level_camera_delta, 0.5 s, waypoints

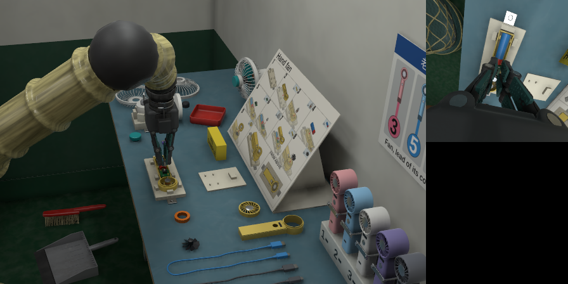R -121 856 1366, 0 100 0, 97 0 25, 10. Base. Camera 929, 1 51 86, 100 -2 0

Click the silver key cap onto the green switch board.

R500521501500500500490 B500500500
